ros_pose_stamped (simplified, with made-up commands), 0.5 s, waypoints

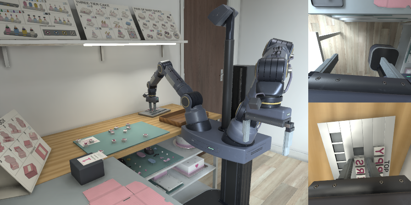R 8 -733 835, 0 -1 -100, 24 -97 1, 36. L 421 462 1052, 0 0 -100, 0 -100 0, 110. Base. Camera 1032 762 1339, -56 -80 -23, -81 58 -4
right_pose: {position: {x: 0.0079, y: -0.7330, z: 0.8354}, orientation: {x: 0.993, y: 0.122, z: -0.001, w: 0.003}}
right_gripper: {position: 0.0359}
left_pose: {position: {x: 0.4208, y: 0.4623, z: 1.0524}, orientation: {x: 1.000, y: 0.000, z: 0.000, w: 0.000}}
left_gripper: {position: 0.1100}
base: {forward: 0.0000, left: 0.0000, turn_left: 0.000}

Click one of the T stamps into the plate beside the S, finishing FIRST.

right_pose: {position: {x: 0.0177, y: -0.7277, z: 0.8604}, orientation: {x: 0.993, y: 0.117, z: -0.002, w: -0.001}}
right_gripper: {position: 0.0358}
left_pose: {position: {x: 0.4210, y: 0.4627, z: 1.0517}, orientation: {x: 1.000, y: 0.000, z: -0.001, w: 0.001}}
base: {forward: -0.0002, left: 0.0000, turn_left: 0.000}
